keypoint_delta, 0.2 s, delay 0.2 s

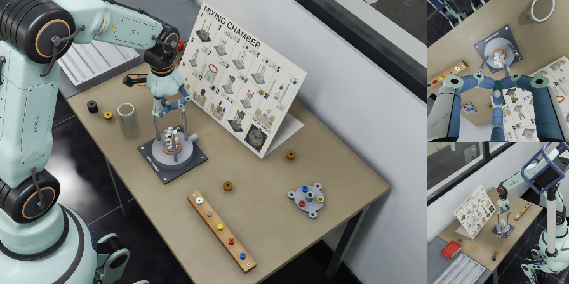R -133 1016 861, 0 100 -1, 41 1 91, 11, tips 0 -14 132, 11 6 132, -12 7 132. Base. Camera 1235, -1 81 59, 100 1 0

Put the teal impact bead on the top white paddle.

R497562504503500513496500492t500502499i496498498m504498498 B500500500
